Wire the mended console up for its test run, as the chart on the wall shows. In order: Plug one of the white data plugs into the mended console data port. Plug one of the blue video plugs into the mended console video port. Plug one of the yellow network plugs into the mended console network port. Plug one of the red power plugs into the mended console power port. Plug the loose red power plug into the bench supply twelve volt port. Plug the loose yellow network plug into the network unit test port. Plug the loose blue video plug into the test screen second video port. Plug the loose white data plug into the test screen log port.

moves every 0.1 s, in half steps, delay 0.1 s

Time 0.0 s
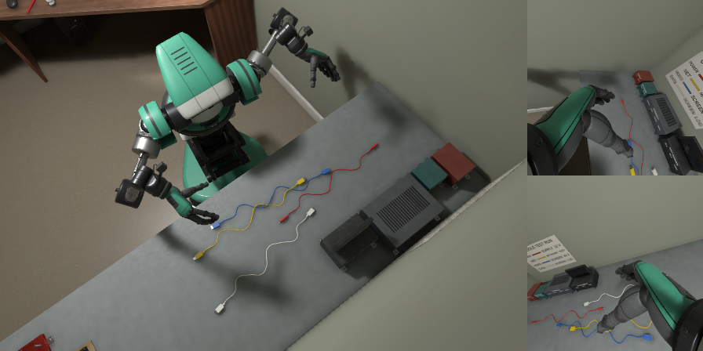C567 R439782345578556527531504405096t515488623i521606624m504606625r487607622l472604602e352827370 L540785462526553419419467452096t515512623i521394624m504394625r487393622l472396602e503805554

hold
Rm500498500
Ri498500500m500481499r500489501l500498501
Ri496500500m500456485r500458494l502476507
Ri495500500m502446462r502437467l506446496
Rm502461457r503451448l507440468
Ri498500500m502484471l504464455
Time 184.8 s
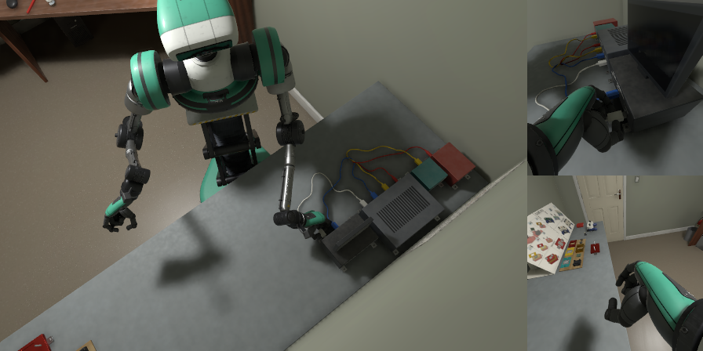C567 R361805328510577437401500485014t518527606i517568608m506543574r490540566l479539560e349816425 L537860337530587462422499437006t516468607i518440609m507455563r490457556l478458551e507812423

L504500496t504493497
hold
hold
hold
L504502498
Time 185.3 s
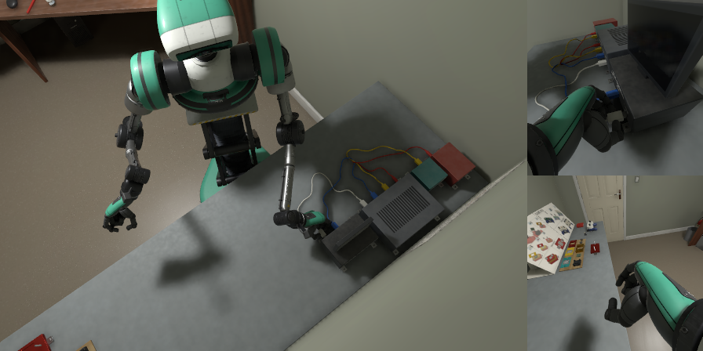C567 R361805328510577437401500485014t518527606i517568608m506543574r490540566l479539560e349816425 L537860337530587461422499437006t517468607i518440608m507455563r490457556l478458551e507812423

L504504500
L506506502
L508506503
L508506503
L506506500
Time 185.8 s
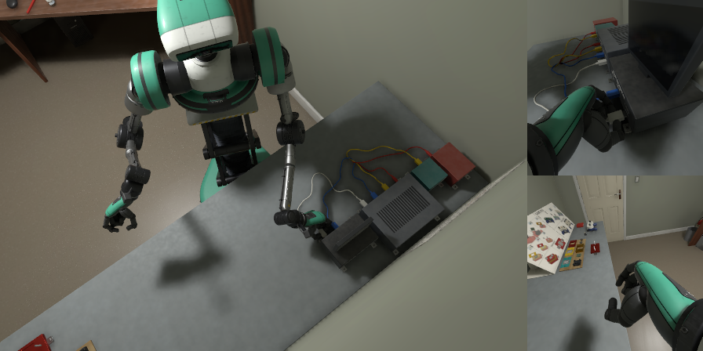C567 R361805328510577437401500485014t518527606i517568608m506543574r490540566l479539560e349816425 L538861337530587461422499437006t519469607i518440608m507455563r490457556l478458551e507813424

L502504500
L500502498
L502498498
L504496496
hold
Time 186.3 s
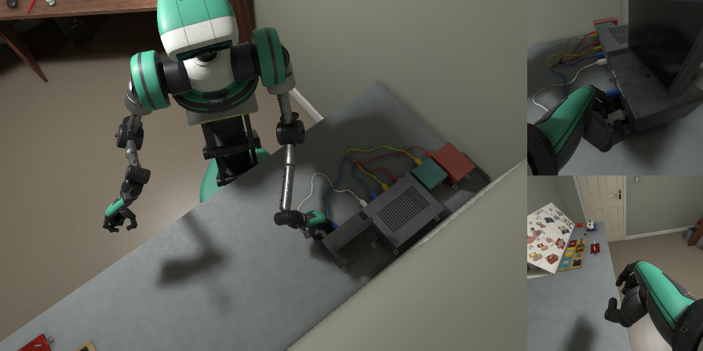C567 R361805328510577437401500485014t518527606i517568608m506543574r490540566l479539560e349816425 L538861337531587462422499437006t519469607i518441608m507455563r490457556l478458551e507813424

L504498496
hold
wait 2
L504498494t501485492i504516489m500500501
Lt502477486i505522483r500501500
L505496490t502476486i506523482
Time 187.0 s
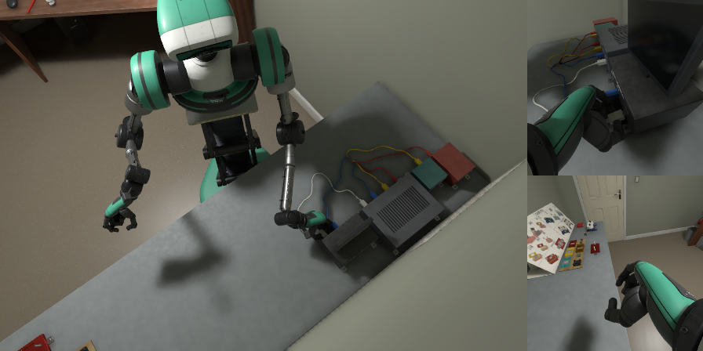C567 R361805328510577437401500485014t518527606i517568608m506543574r490540566l479539560e349816425 L538861337531587462422500437006t519469607i518441608m507455563r490457556l478458551e507812423

L507496486t502475485i506524482
L507496486m500500499r500499499
hold
hold
hold
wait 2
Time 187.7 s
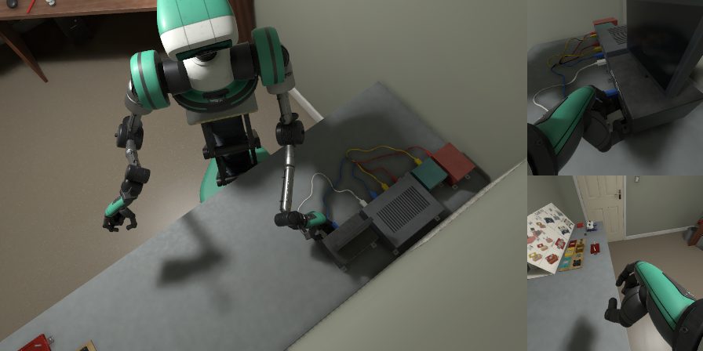C567 R361805328510577437401500485014t518527606i517568608m506543574r490540566l479539560e349816425 L538861336531587462423500437006t518469607i518440608m507455563r490457556l478458551e507812422

hold
L509496489
L513494485
L515494481
L515494479
Lt505475483i506524482
L509496487
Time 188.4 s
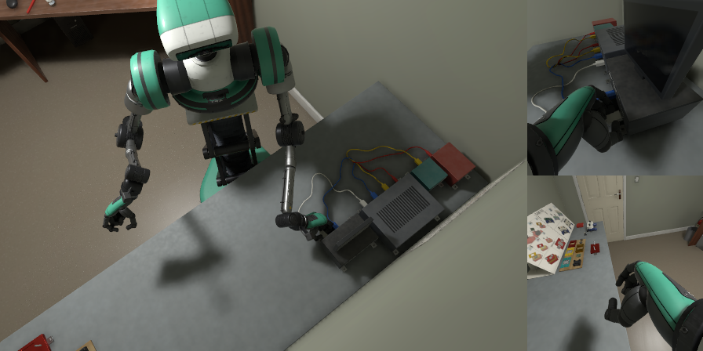C567 R361805328510577437401500485014t518527606i517568608m506543574r490540566l479539560e349816425 L540861335531587462423500437006t514468607i518440609m507455563r490457556l478458551e507810420

hold
hold
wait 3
L509498487
L511498487
L513498485
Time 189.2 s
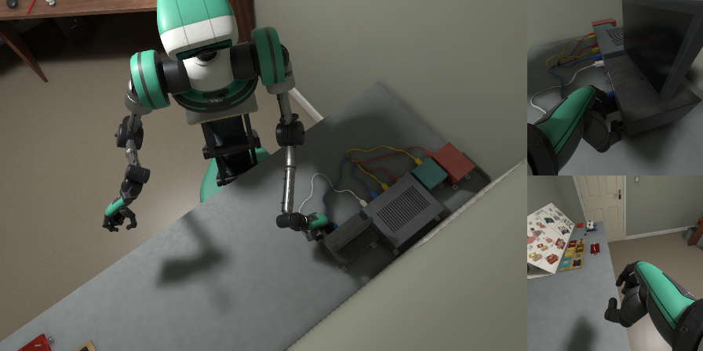C567 R361805328510577437401500485014t518527606i517568608m506543574r490540566l479539560e349816425 L540861335531587462423500437005t514468607i518440609m507455563r490457556l478458551e507810420

hold
L513498485
hold
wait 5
L509498491
L504498496
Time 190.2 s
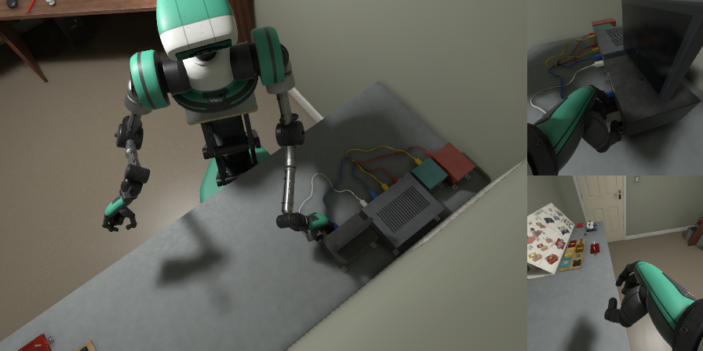C567 R361805328510577437401500485014t518527606i517568608m506543574r490540566l479539560e349816425 L540860335531587462423500437005t513468607i518439609m507455563r490457556l478458551e507810420

L502500500
L500500504e508500505
Le508498503
hold
hold
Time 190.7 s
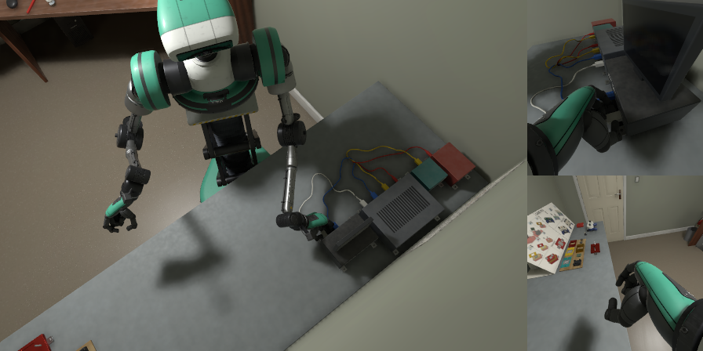C567 R361805328510577437401500485014t518527606i517568608m506543574r490540566l479539560e349816425 L540860335531587461422499437005t515468607i518440609m507455563r490457556l478458551e508810421

Lt505478486i505523484
Lt506476484i506525482
Lt505476484
Lt505478485i505523483
Lt504480487i504521485l500500499
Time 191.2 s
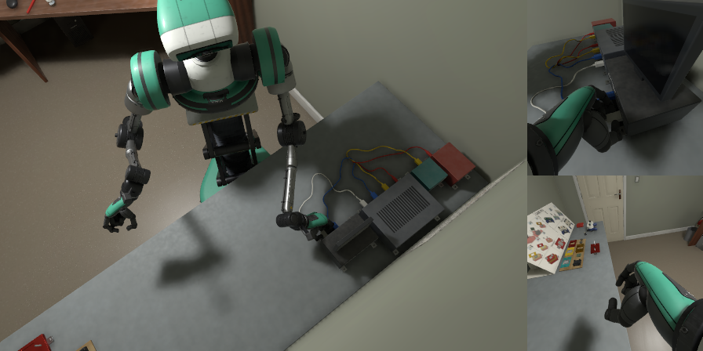C567 R361805328510577437401500485014t518527606i517568608m506543574r490540566l479539560e349816425 L540860335531587462422499437005t515468607i518440609m507455563r490457556l478458551e508810422

Lt504484490i504518488
Lt503488493i502514491m500500499
Lt503491495i502511494
L502500500t501496498i501505498m500499500
L502500496t500501500i501500500m500500501
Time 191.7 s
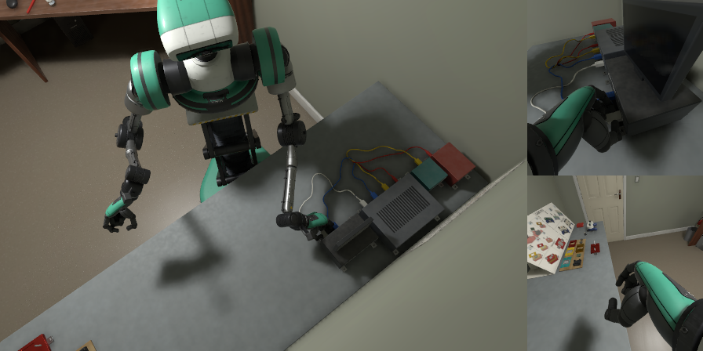C567 R361805328510577437401500485014t518527606i517568608m506543574r490540566l479539560e349816425 L540860335531587462422500437005t515467607i518440609m507455562r490457555l478458550e508810422

L504500496i500499500
Lt500502500i500498500
Lt501503500i500498499
L500498500t500506501i499494499m500500501r500501501l500500501
L496486506t502507500i499494499m500501505r500502504l501503503
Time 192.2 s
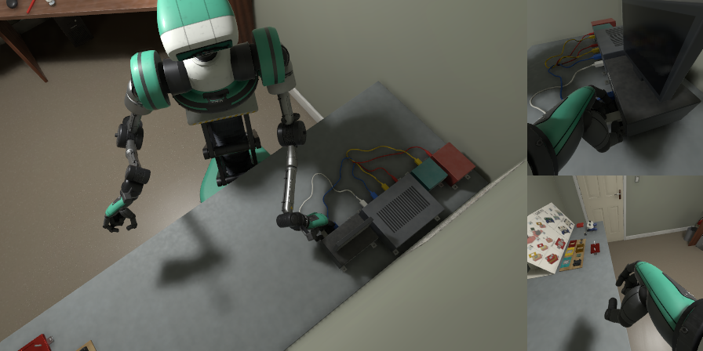C567 R361805328510577437401500485014t518527606i517568608m506543574r490540566l479539560e349816425 L540860335531587462422499437010t515471607i519437609m507455563r490457556l478458550e508810421

L489470513t502503499i499496499m500500506l500501504
L485456519t502499499m500500506r500502506l501502504
L482450523i499500500m499500506r500501504l501501505
L478458531502502500500m499501505
L473470536502504500500m500501503r500500502l500499503
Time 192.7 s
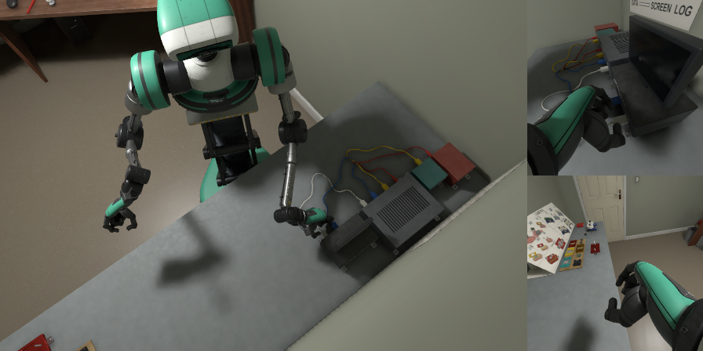C567 R361805328510577437401500485014t518527606i517568608m506543574r490540566l479539560e349816425 L537852338530587461422499437015t517474606i518432608m506456571r490460562l479461556e510813425

L472486534502506500500r500500502l500500502
L478496529502506500500r500500502
L487500517r500500502
hold
hold
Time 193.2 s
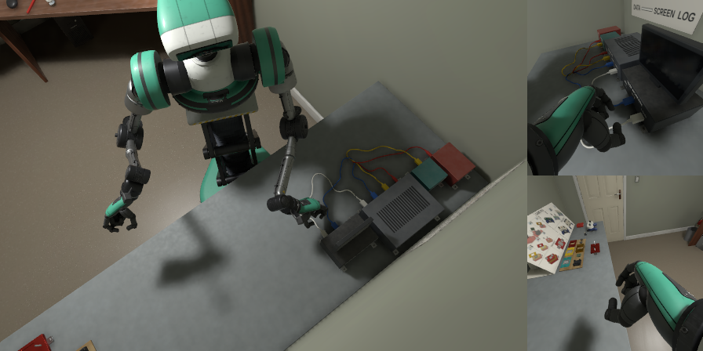C567 R361805328510577437401500485014t518527606i517568608m506543574r490540566l479539560e349816425 L531848346529588461420500441014t517473606i517432608m506457574r490460565l479461559e511817432

L500500500
hold
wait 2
L491486513498500498500
L480470529496500498500
L467452542494500498500e474524534
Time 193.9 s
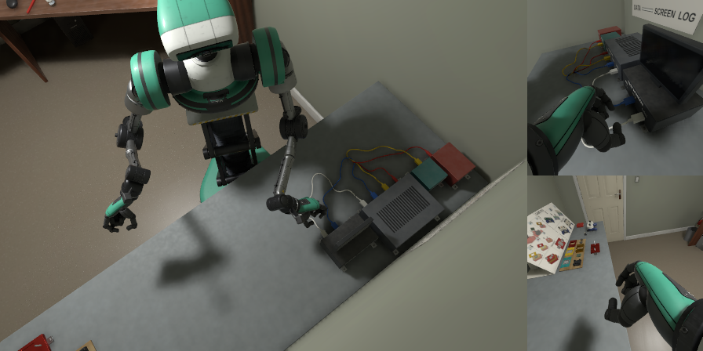C567 R361805328510577437401500485014t518527606i517568608m506543574r490540566l479539560e349816425 L530847348529587461420500441014t517473606i517432608m506457574r490460566l479461559e511818434

L458440551494500496500e427536543
L454434559494500496500e399536547
L456432563496498494500e399524545
L458434561496498494500e411512540
L460438555494498494500e423506535
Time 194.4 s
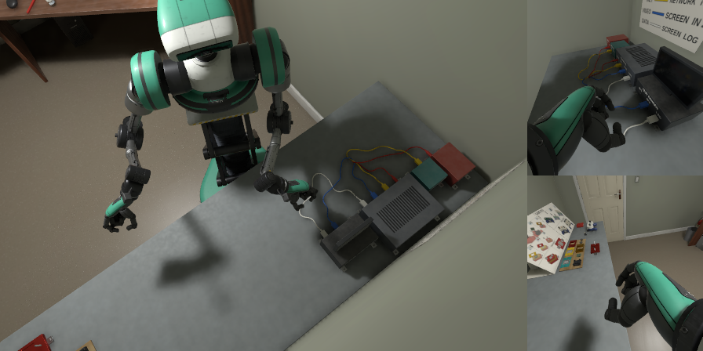C567 R361805328510577437401500485014t518527606i517568608m506543574r490540566l479539560e349816425 L519831362532584456419500441014t517474606i517432608m506457574r490460566l479461559e490825446

L471452544e442502526
L482470527e465500516
L491488509
hold
hold
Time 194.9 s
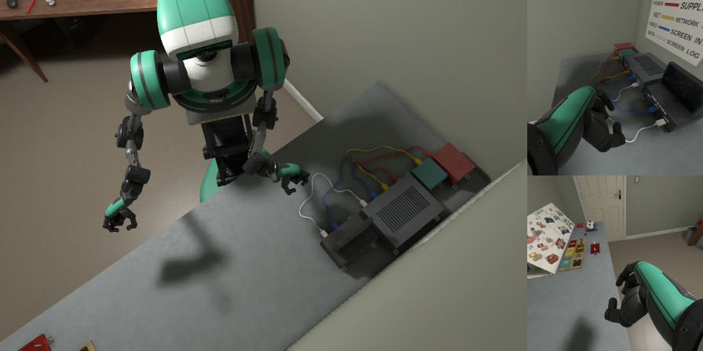C567 R361805328510577437401500485014t518527606i517568608m506543574r490540566l479539560e349816425 L514822370533583454419500441014t517474606i517432608m506457574r490460566l479461559e481825450

hold
L509514489e512502495
L520532473502500502500e529500486
L533552458506500504500e550498475
L540564447506500506500e564494466
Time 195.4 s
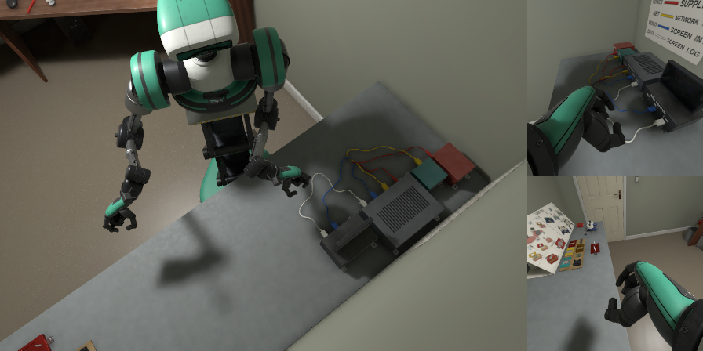C567 R361805328510577437401500485014t518527606i517568608m506543574r490540566l479539560e349816425 L516827366533583455420500441014t517474606i517432608m506457574r490460566l479461559e487825447

L546572443506500506500e559492464
L546570443506500506500e545488463
L540560447506500504500e528484464
L535548452e518484465
L529534460
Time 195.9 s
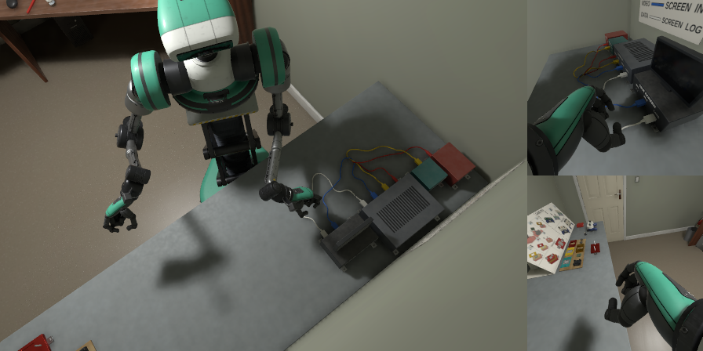C567 R361805328510577437401500485014t518527606i517568608m506543574r490540566l479539560e349816425 L527844352530587461420501440014t517474606i517432608m506457574r490460566l479461559e497822437

L524524470500502502500
L513512483
L504504494
hold
hold
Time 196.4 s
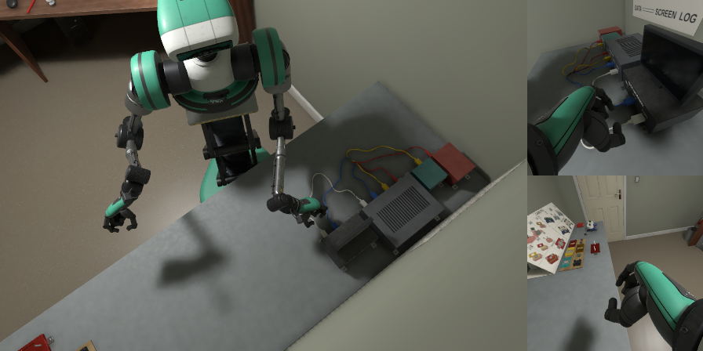C567 R361805328510577437401500485014t518527606i517568608m506543574r490540566l479539560e349816425 L531848346529587461420500440014t517474606i517432608m506457574r490460566l479461559e498820434

hold
hold
hold
L509508489
L516518477
L520524471
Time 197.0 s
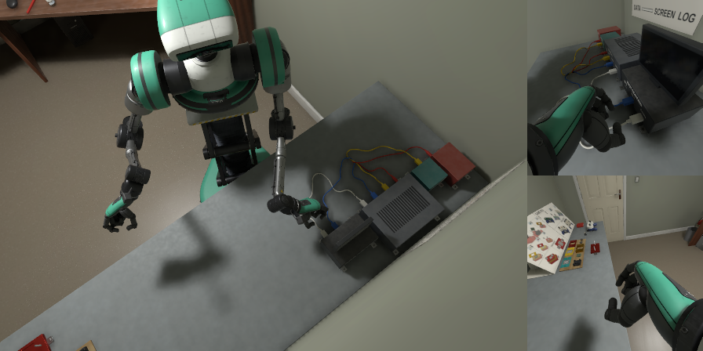C567 R361805328510577437401500485014t518527606i517568608m506543574r490540566l479539560e349816425 L533849345529587460420500440014t517474606i517432608m506457574r490460566l479461559e498820433

L520526471
L518524475502500500500
L513522481
L511522487
L509524489
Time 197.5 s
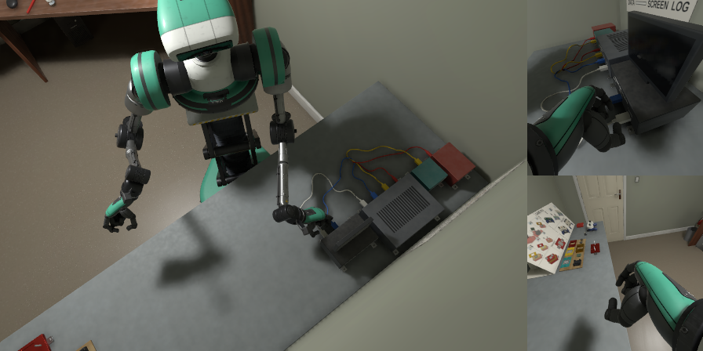C567 R361805328510577437401500485014t518527606i517568608m506543574r490540566l479539560e349816425 L537857338529588462420501440014t517474606i517432608m506457574r490460566l479461559e499816426

L507524490
L507520490
hold
L502504498
hold
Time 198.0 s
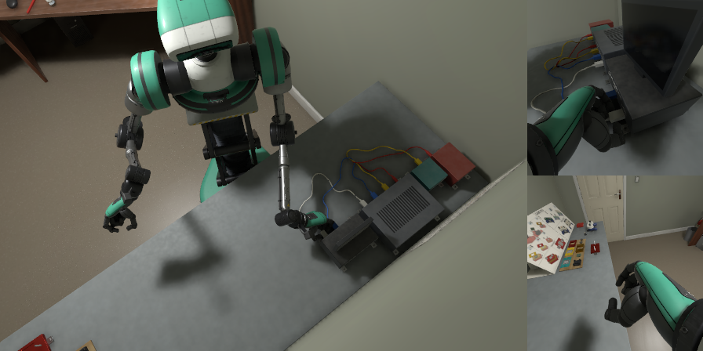C567 R361805328510577437401500485014t518527606i517568608m506543574r490540566l479539560e349816425 L538861336529588462420501440014t517474606i517433608m506457574r490460566l479461559e499814424

hold
Lt500498500i500503500
Lt501495500i501505500
Li501505500
Lt500497500i500505500
Li500505500
Li500500499
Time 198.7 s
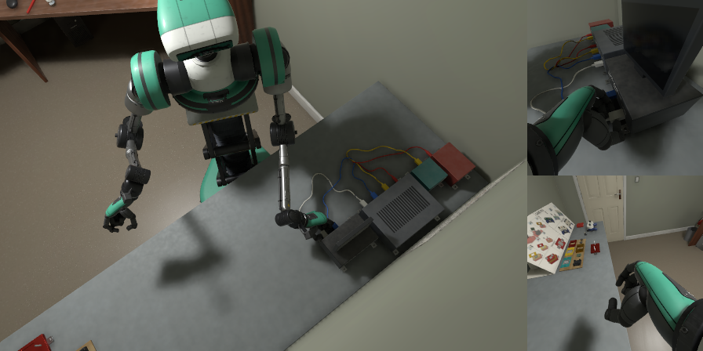C567 R361805328510577437401500485014t518527606i517568608m506543574r490540566l479539560e349816425 L539861336529588461420500440007t518469606i518438608m506457574r490460566l479461559e499814424

Lt501494496i502508495m500500499r500500499l500499499
Lt502484491i504516489m500500497r500500497l501500498
Lt503478487i505522485l501500497
Lm500500497r500500497l501500497
Lt502476486i505523485m500500497r500500497
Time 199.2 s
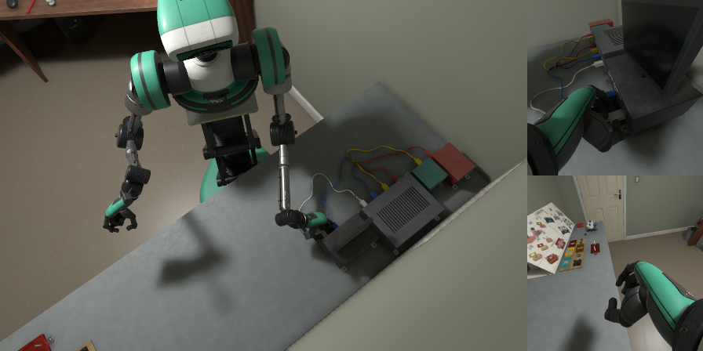C567 R361805328510577437401500485014t518527606i517568608m506543574r490540566l479539560e349816425 L538861336529588461420500440005t518468606i518439607m507457571r491460563l479461557e499814424

Lm500500497l500500498
Lm500500497r500500497l500500498
hold
L500498496m500500497r499499497l500499498
L503496492
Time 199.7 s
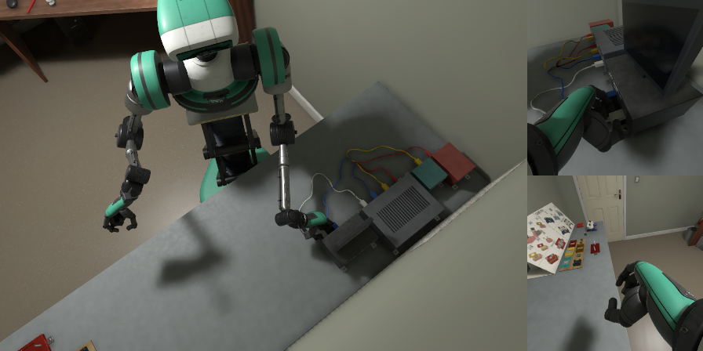C567 R361805328510577437401500485014t518527606i517568608m506543574r490540566l479539560e349816425 L538861336529588462420501440005t518468607i518439608m507456566r490460559l479460553e499814424

L505496486
L507496482t503477485i505524483m500499498r500499498l500499499
L507496482498502500500
hold
Lm500499499r500498499l500499499
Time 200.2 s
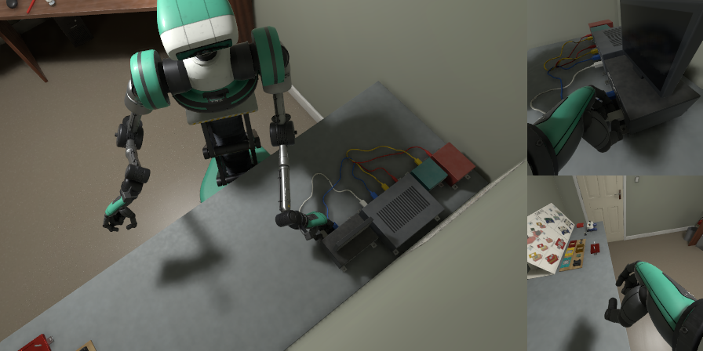C567 R361805328510577437401500485014t518527606i517568608m506543574r490540566l479539560e349816425 L539860335529588461420500440005t516467606i518439609m507455563r490458556l478459551e499813423

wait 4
L503500490
L500500496
L500500498
L498500502
hold
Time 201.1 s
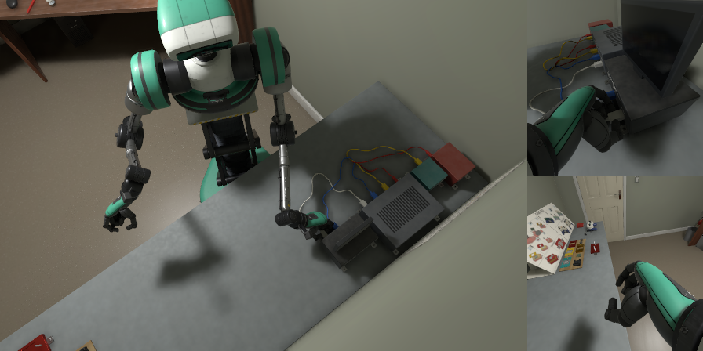C567 R361805328510577437401500485014t518527606i517568608m506543574r490540566l479539560e349816425 L539860335529587461420500441005t516467606i518439609m507455563r490457556l478458551e499814424

hold
hold
L500500498t502488493i502514492
L502500496t499500500i500501500
Lt500501500i500499500
Lt500502500i500498500
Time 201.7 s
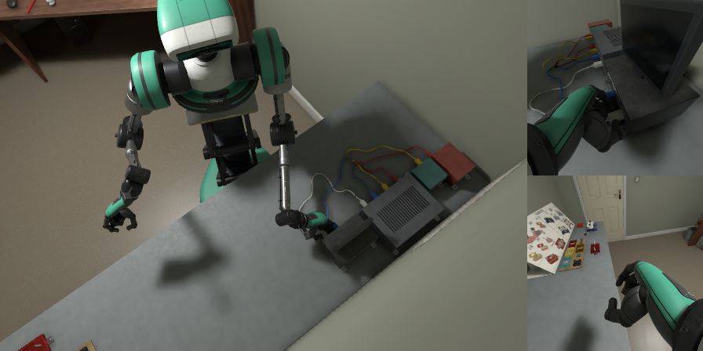C567 R361805328510577437401500485014t518527606i517568608m506543574r490540566l479539560e349816425 L539860335529587461419500441006t516468607i518438609m507455563r490457556l478458551e499814424

Lt500503501i500498500
L500498500t500503500i500498500
L496486506t501505500i500494499m500501504r500502504l500501503
L491470513i499496499m500502507
L487456519t501502500m500502507r500502507l501502505
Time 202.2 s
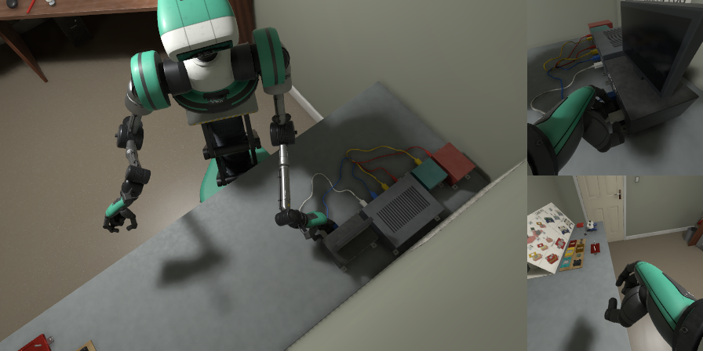C567 R361805328510577437401500485014t518527606i517568608m506543574r490540566l479539560e349816425 L538857336529587461419500441014t517474607i518432608m507456566r490459559l478459553e499815425

L484454525m500500506l501501503
L480458529m500500505r500500504l500500503
L476470532r500500502l500500502
L476484532r500500502e498514526
L482496527l500500501
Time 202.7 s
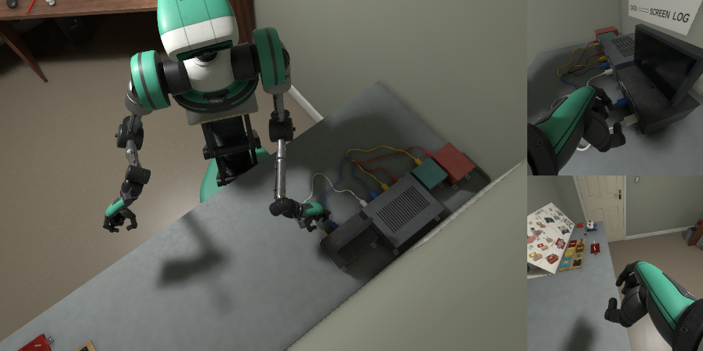C567 R361805328510577437401500485014t518527606i517568608m506543574r490540566l479539560e349816425 L532849344529587461419500441014t517474607i517432608m507457574r490459565l478460558e498819432

L491500515r500500501l500500501
hold
hold
Ll501501501
hold
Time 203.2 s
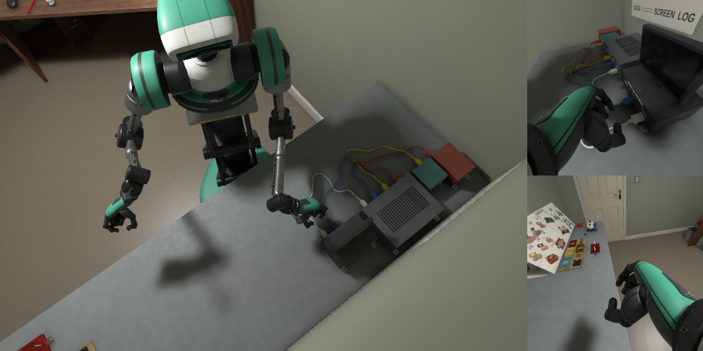C567 R361805328510577437401500485014t518527606i517568608m506543574r490540566l479539560e349816425 L531849346529587461419500441014t517474607i517432608m507457574r490460566l479461559e498820434

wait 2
L515498515
L532496532
L551494552
L562492564
L569492571500498500500
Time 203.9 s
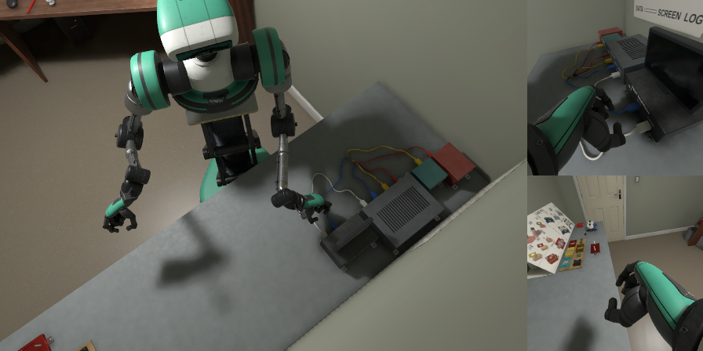C567 R361805328510577437401500485014t518527606i517568608m506543574r490540566l479539560e349816425 L539848353529587461419500441014t517474607i517432608m507457574r490460566l479461559e503823442

L569492571e538512563
L569492571
L571492573
L571492573
L570492569
